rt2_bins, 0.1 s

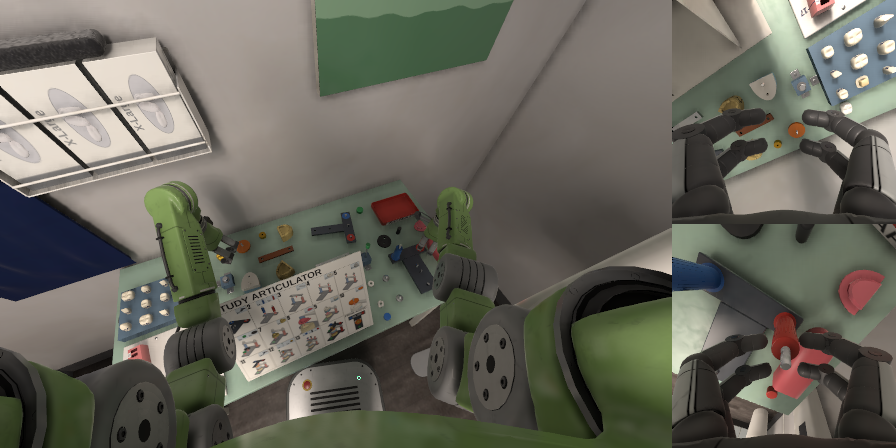R 517 -407 866, 0 0 -100, 74 -67 0, 31, tips 18 -23 131, 18 23 131, -18 22 130, -18 -22 131. L 477 298 1017, 0 0 -100, 26 97 0, 35, tips 18 25 131, 18 -26 130, -18 -26 130, -18 26 131. Base. Head -7 56. Camera 105 -9 1675, 56 -7 -83, -12 -99 0

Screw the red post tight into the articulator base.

0 131 127 128 127 128 168 196 128 128 128 128 128 128 128 128 128 128 128 128 128 128 128 128 128 128 184 128 128 128 128 128 128 128 128 128 128 128 128 128 128 128 128 128
